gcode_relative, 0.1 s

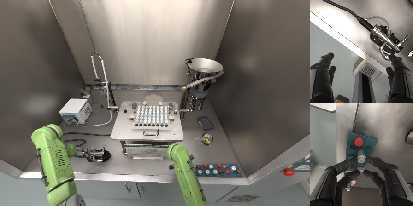R 424 -206 50, 13 -40 -91, 95 30 0, 16, tips 18 -15 146, 18 17 146, -18 12 145, -18 -12 145. L 407 434 143, 0 0 -100, 57 -82 0, 126, tips 18 74 147, 18 -74 147, -18 -74 147, -18 74 147. Base. Head 0 41. Camera 117 1 823, 75 0 -66, 0 -100 0

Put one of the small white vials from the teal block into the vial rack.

T1 G91 G1 X0.0 Y0.3 Z6.2 A0.0 B0.0 C0.0 S1.4
